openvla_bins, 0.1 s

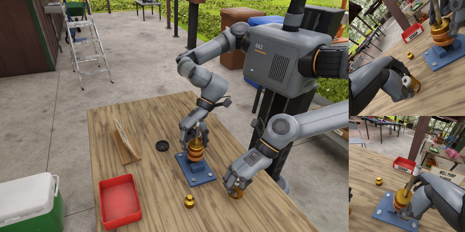R 69 106 755, 13 95 28, -96 19 -21, 37, tips 16 9 124, 27 80 125, 6 45 63, -14 43 57. L 196 210 673, 0 81 58, 88 -28 38, 38, tips 16 -20 123, 26 -75 125, 6 -74 124, -14 -42 56. Base. Camera 625, 1 -82 -58

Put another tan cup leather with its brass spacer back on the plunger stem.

128 128 128 128 128 128 125 129 125 128 129 132 128 128 127 131 128 128 130 128 128 128 128 128 128 61 128 128 128 128 128 128 128 128 128 128 128 128 128 128 128
